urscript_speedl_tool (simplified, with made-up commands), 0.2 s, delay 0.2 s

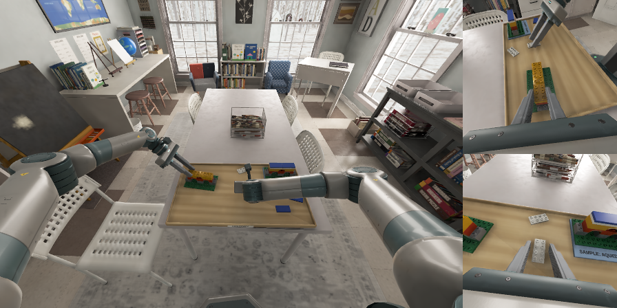R 78 680 506, 1 74 67, 100 0 -2, 48. L -204 632 546, 64 76 -10, -16 0 -99, 30. Base. Camera 712, 0 68 73, 100 0 0

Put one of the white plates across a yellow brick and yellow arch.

right: speedl(in_tool([-0.002, 0.002, 0.001, 0.00, 0.00, 0.00]), a=5)
right: rq_move(160)
left: speedl(in_tool([0.009, 0.000, -0.008, -0.01, -0.02, 0.00]), a=5)
left: rq_move(255)
set_base([0.000, 0.000, 0.00])
